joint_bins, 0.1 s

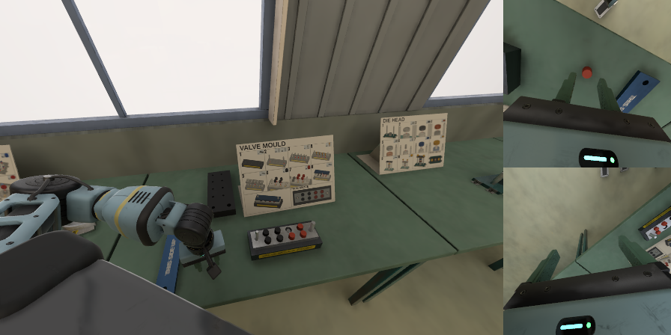R joints 140 75 -91 114 -67 115 -135, 344 -392 402, 0 0 -100, 0 100 0, 110. L joints 82 58 -94 133 64 -82 119, 303 229 53, -1 1 -100, -65 76 1, 41. Torso joints 482. Base. Head 20 38. Camera 139 30 597, 74 27 -61, 34 -94 0

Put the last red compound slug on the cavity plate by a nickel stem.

128 128 128 128 128 128 128 255 128 128 128 128 128 128 128 94 128 128 128 128 128 128
